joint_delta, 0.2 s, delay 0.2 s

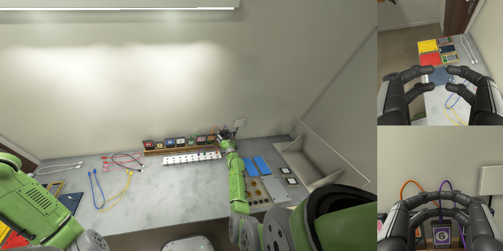R joints 21 5 2 78 122 -25 -17, 678 -339 169, 100 -3 7, -3 -100 -4, 0, tips 18 -6 131, 18 6 131, -18 8 131, -18 -7 131. L joints 45 -23 80 79 118 123 -112, 363 588 329, 17 62 -77, 96 -27 0, 20, tips 19 18 131, 18 -18 131, -18 -18 130, -18 18 130. Torso joints 807. Base. Camera 114 -12 808, 71 -11 -69, -15 -99 0

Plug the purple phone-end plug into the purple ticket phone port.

R499506492493520496481500t500520481i500469470m500469472r500531471 L493512488494493524562491t500498498i500505498m500504498r500496498 B500500500
